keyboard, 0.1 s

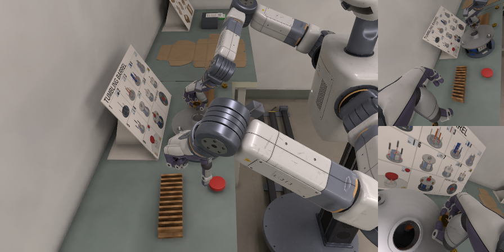R -7 656 904, 1 100 0, -78 0 63, 6, tips 20 32 106, 19 61 108, 6 45 63, -9 42 57, -22 41 52. L -16 488 440, 1 100 0, 63 0 -77, 63, tips 15 -8 124, 23 -86 126, 6 -85 126, -10 -41 66, -22 -39 59. Base. Camera 771, -3 63 77, 100 5 0

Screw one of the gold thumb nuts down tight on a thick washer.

R> z4 thumb 0 -2 0 index 0 2 0 little 0 -1 0
